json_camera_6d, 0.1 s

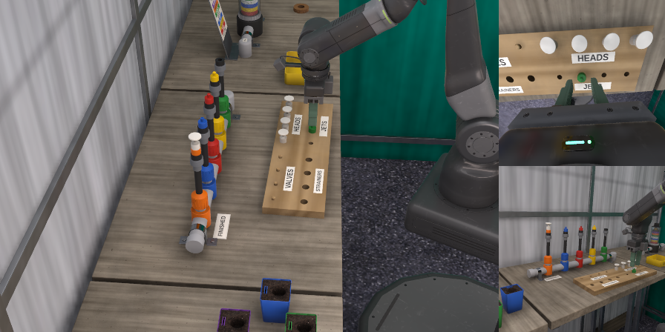R 161 -126 1754, 1 78 62, 10 -62 78, 34. Base. Camera 1063, -1 -78 -62
{"arm": {"position": [0.161, -0.126, 1.754], "rotation": [-0.995, -0.051, 0.088, 0.100, -0.620, 0.778], "gripper": 0.034}, "base": [0.000, 0.000, 0.000]}

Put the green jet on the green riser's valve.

{"arm": {"position": [0.162, -0.125, 1.756], "rotation": [-0.995, -0.050, 0.088, 0.100, -0.621, 0.778], "gripper": 0.034}, "base": [0.000, 0.000, 0.000]}
